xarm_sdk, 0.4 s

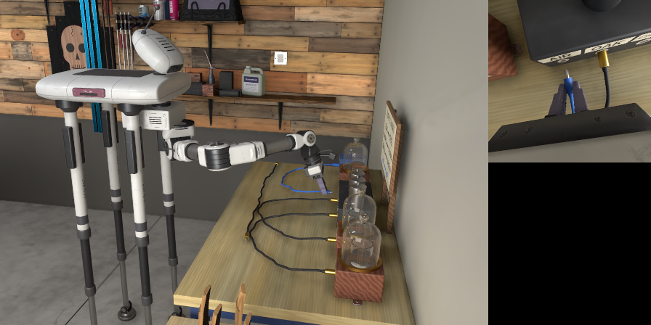R 849 -34 49, 38 1 -92, 0 -100 -1, 14. Base. Camera 882 -1732 728, -19 93 -32, 98 21 1
arm.set_servo_cartesian([849.1, -34.5, 48.6, -179.2, -22.4, -0.2])
arm.set_gripper_position(106)
base.move(0.0, 0.0, 0.0)

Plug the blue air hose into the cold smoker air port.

arm.set_servo_cartesian([857.6, -33.8, 47.2, -179.2, -22.4, -0.2])
arm.set_gripper_position(1)
base.move(0.1, -0.2, 0.0)
